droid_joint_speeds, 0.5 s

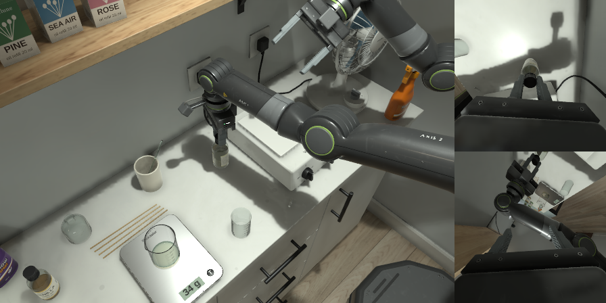R joints 71 -16 63 48 -84 -78, 617 228 382, 9 87 -48, -80 -23 -56, 80. L joints 68 23 22 18 -92 -116, 719 358 123, 0 0 -100, 95 -31 0, 25. Torso joints 775. Camera 196 775 868, 49 -41 -77, -66 -75 -1

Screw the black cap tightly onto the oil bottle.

[0.00, 0.00, 0.00, 0.00, 0.00, 0.00, 0.27, -0.02, -0.01, 0.00, 0.00, 0.02, 0.00, 0.86, 0.000]
